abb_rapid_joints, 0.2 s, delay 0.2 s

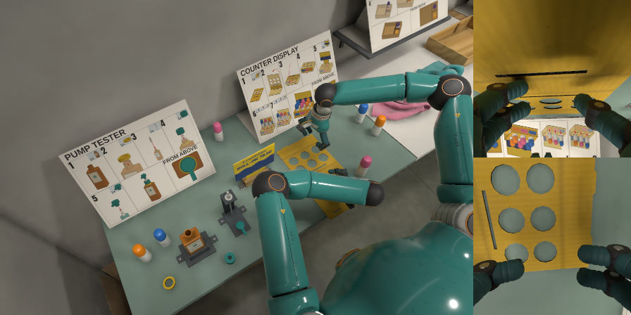R joints 141 65 -113 93 113 -71 49, 567 -194 79, 8 0 -100, 100 -1 8, 45, tips 0 -33 129, 12 30 130, -12 29 130. L joints 130 12 -91 106 55 -92 27, 435 -157 28, 71 -7 -70, 14 99 5, 43, tips 0 30 145, 12 -31 147, -12 -29 146. Torso joints 376. Base. Camera 99 324 945, 52 -23 -82, -50 -86 -7
T_ROB_R: MoveAbsJ [140.9,64.9,-112.6,93.4,113.0,-70.8,49.4], vmax, fine, tool0;
T_ROB_R: g_MoveTo 45.0;
T_ROB_R: Set_thumb [0.0,-32.9,129.3];
T_ROB_R: Set_index [11.5,29.6,130.1];
T_ROB_R: Set_middle [-11.5,28.9,129.8];
T_ROB_L: MoveAbsJ [130.4,11.8,-91.5,106.4,54.9,-92.4,27.3], vmax, fine, tool0;
T_ROB_L: g_MoveTo 42.8;
T_ROB_L: Set_thumb [0.0,30.0,145.4];
T_ROB_L: Set_index [11.5,-31.0,147.4];
T_ROB_L: Set_middle [-11.5,-28.6,146.3];
Set_torso [375.8];
Set_base [0.0,0.0,0.0];

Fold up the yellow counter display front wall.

T_ROB_R: MoveAbsJ [135.3,57.7,-110.5,77.1,120.1,-78.8,39.5], vmax, fine, tool0;
T_ROB_R: g_MoveTo 46.3;
T_ROB_R: Set_thumb [0.0,-32.8,129.4];
T_ROB_R: Set_index [11.5,30.3,130.1];
T_ROB_R: Set_middle [-11.5,31.0,130.3];
T_ROB_L: MoveAbsJ [130.1,10.8,-92.5,104.9,55.2,-92.2,26.5], vmax, fine, tool0;
T_ROB_L: g_MoveTo 50.1;
T_ROB_L: Set_index [11.5,-45.6,149.5];
T_ROB_L: Set_middle [-11.5,-29.0,146.4];
Set_base [0.0,0.1,0.0];
